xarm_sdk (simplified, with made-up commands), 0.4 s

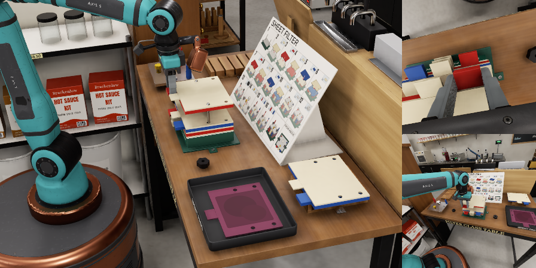R 406 -259 130, 1 1 -100, 18 98 1, 35. Camera -73 -1692 897, 31 79 -52, 92 -39 -4
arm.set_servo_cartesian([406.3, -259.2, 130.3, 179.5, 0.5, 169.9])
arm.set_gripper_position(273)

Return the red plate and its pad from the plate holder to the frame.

arm.set_servo_cartesian([406.6, -258.6, 121.0, 179.8, 0.9, 169.9])
arm.set_gripper_position(196)
